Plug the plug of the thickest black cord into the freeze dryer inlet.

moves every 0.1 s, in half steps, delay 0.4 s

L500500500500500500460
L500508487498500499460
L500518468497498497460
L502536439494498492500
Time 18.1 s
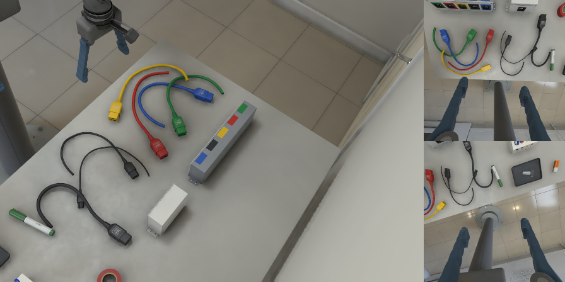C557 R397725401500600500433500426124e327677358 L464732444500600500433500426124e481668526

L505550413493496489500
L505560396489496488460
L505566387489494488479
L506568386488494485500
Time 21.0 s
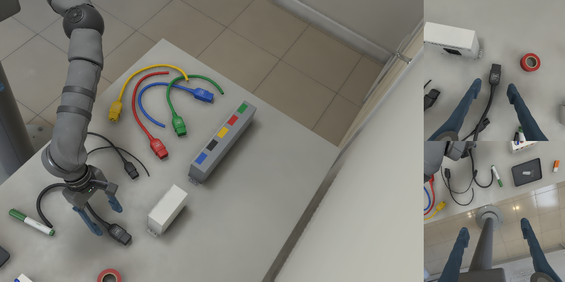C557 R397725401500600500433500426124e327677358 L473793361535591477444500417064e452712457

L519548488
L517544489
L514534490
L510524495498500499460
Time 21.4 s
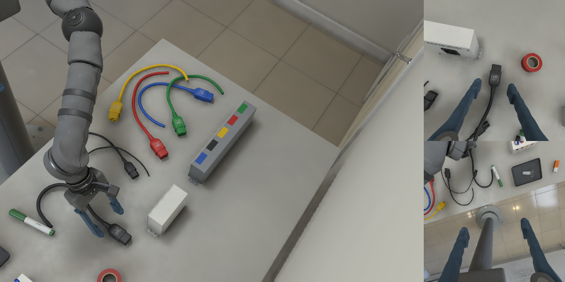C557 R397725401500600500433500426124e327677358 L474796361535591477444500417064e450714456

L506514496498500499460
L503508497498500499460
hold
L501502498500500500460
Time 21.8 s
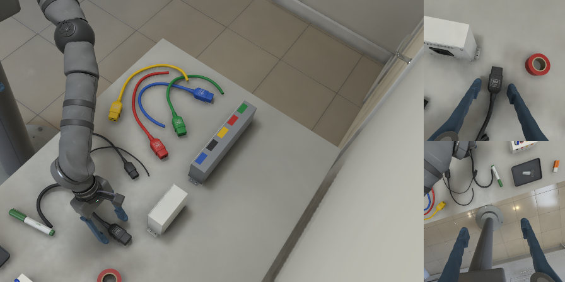C557 R397725401500600500433500426124e327677358 L476803359535591477444500417064e445721454

L500500500500500500490
L500500500500500500490
L500500500500500500490
hold
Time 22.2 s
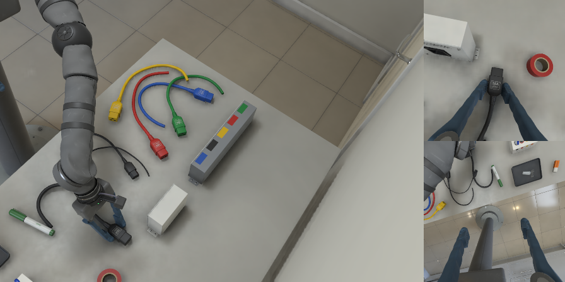C557 R397725401500600500433500426124e327677358 L477805358535591476444500417033e444723453

hold
hold
L501484503
L506466508
L512438521
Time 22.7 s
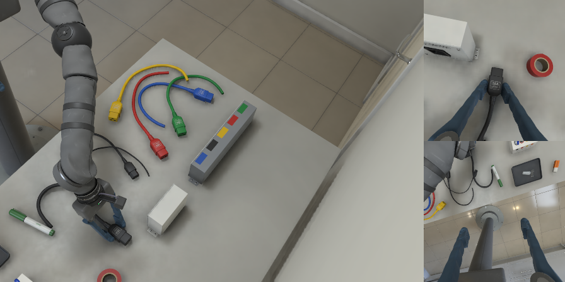C557 R397725401500600500433500426124e327677358 L477805358535591476444500417032e444723453

L519420536
L528414554
L534422571e593426573
L542442587501502503500
L549464596
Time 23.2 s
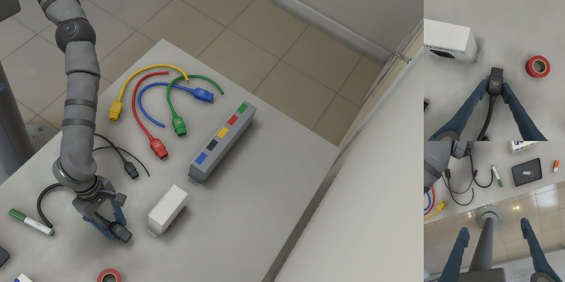C557 R397725401500600500433500426124e327677358 L478801359535590476444500417032e447719455

L551496596
L551524592500500500500
L542550568
L532560543
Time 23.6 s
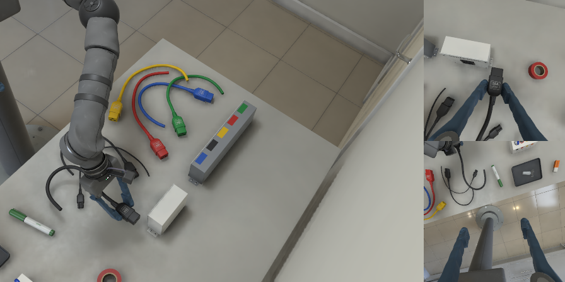C557 R397725401500600500433500426124e327677358 L483788369535590476444500417032e462707466

L519556517502500501500
L509542503
L504524499
hold
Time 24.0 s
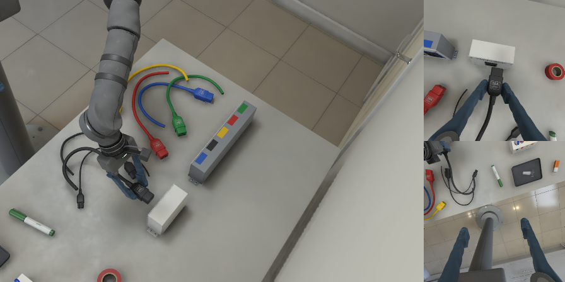C557 R397725401500600500433500426124e327677358 L491789384535590475443499418032e474704479

hold
hold
hold
L506500496
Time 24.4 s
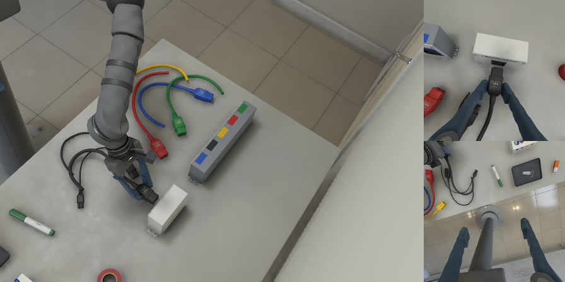C557 R397725401500600500433500426124e327677358 L494797386535590476443500417032e475709480

L512500491499500502500
L517500487
L518500485
L520498486
L520498486
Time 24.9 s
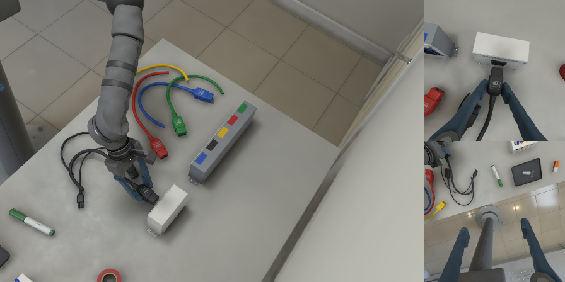C557 R397725401500600500433500426124e327677358 L494798386535590476443500418032e475709480

L524498485
L524500485
L527500484
L527500482
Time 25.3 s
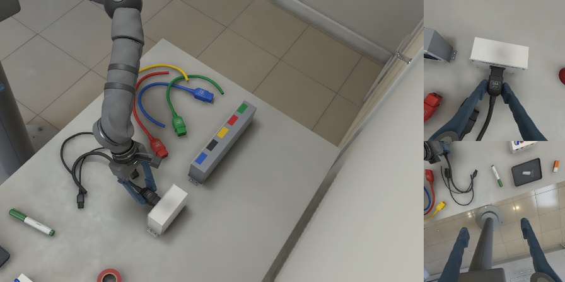C557 R396725401500600500433500426124e327677358 L497798384534591476444499417032e473710478

L527500484
L529500483
L532500481
L532500481
